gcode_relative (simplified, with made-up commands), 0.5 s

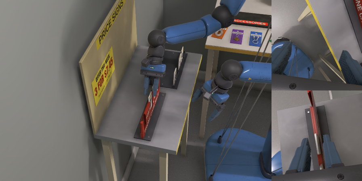R 536 147 139, 12 54 -84, 97 -22 0, 27. L 322 225 130, 38 -2 -93, 60 -76 26, 94. Base. Camera 466 1259 1246, 8 -71 -70, -100 -7 -5

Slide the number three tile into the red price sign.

T1 G91 G1 X-4.9 Y-91.1 Z22.9
